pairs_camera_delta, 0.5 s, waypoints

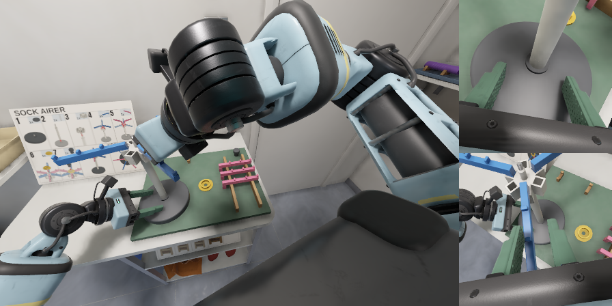R -130 -12 305, -57 25 78, 58 -55 60, 30. L -255 159 516, 60 5 80, 67 50 -54, 70. Base. Head -26 43. Camera 529, 0 -73 -68

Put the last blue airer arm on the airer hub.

R: position x=+90 y=-11 z=+75 rotation rx=+0.6 ry=-13.6 rz=-9.6 | L: position x=+1 y=+1 z=+1 rotation rx=-0.5 ry=-0.3 rz=+0.3 | base forward=+0 left=+0 turn_left=+0.0 | head pan=+0.5 tilt=+0.0
